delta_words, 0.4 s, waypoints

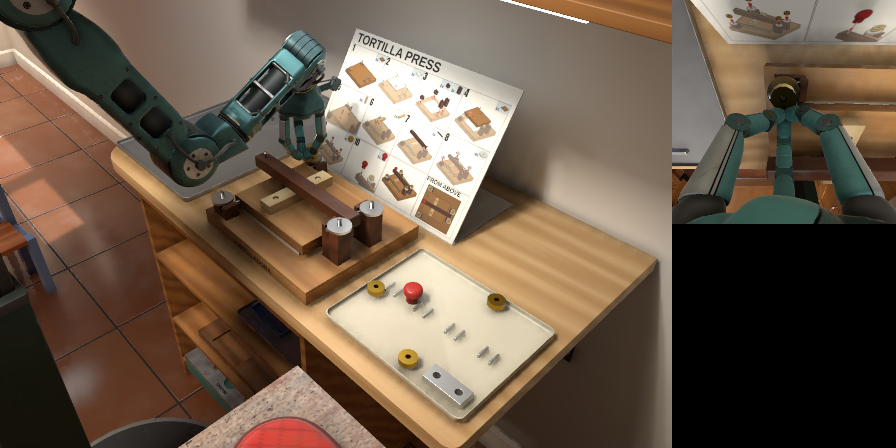R -77 634 1067, 0 100 0, 21 0 -98, 1, tips 0 -7 152, 8 5 153, -8 5 153. Base. Camera 723, -1 61 79, 100 1 0

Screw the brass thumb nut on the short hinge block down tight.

R left 3 down 1 away 9 tipaway 0 open 1t500496501i499500499m502499499 B500500500
